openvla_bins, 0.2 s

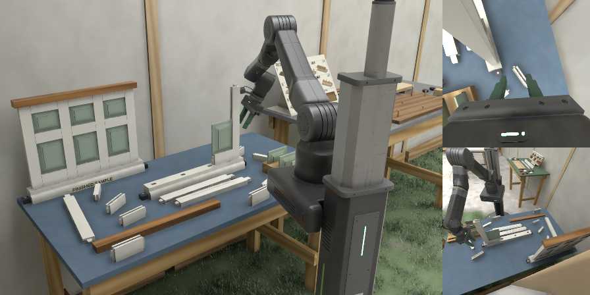R 98 -110 2006, -44 84 32, -44 -52 74, 41. Base. Camera 821, 0 -93 -37

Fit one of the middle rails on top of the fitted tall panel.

120 142 158 130 81 113 96 128 128 128
